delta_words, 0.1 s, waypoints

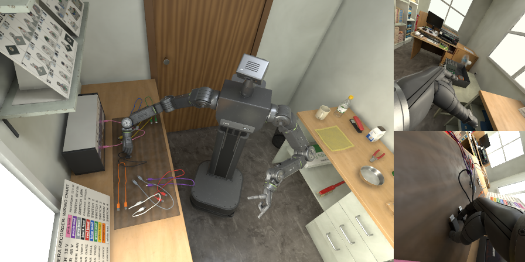R -364 1265 869, -32 93 -16, 46 0 -89, 17, tips 13 19 104, 13 60 105, 5 37 63, -8 34 55, -18 32 50. L 372 1081 441, -86 37 -34, -40 -11 91, 61, tips 13 11 103, 13 -88 104, 5 -37 62, -8 -34 56, -18 -32 50. Base. Camera 1282, 6 76 65, 100 -8 0

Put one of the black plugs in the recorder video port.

R near 1 cw 3t500500500i499499500m500499499r500500499l500501500 L right 0 tipaway 1 close 1t500500500i500499500m500500500r500500500l500500500 B500500500
